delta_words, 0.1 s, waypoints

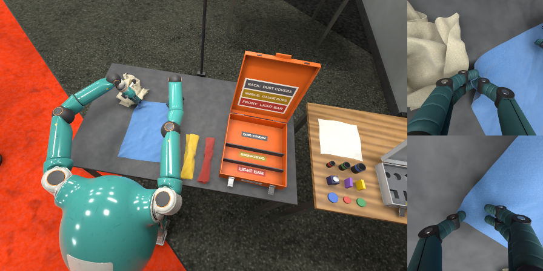R -126 1103 780, -6 100 -1, -78 -5 -62, 33, tips 0 -25 146, 12 25 147, -12 25 147. L -354 1081 793, 33 94 11, 81 -22 -55, 0, tips 0 1 145, 12 -2 145, -12 -6 147. Base. Camera 1124, 4 89 46, 100 -5 0

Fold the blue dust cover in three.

R down 5 tipaway 0 close 1t500500500i500500500m500500500 L right 0 tipaway 0 open 1t500472480i500520488m500524487 B500500500
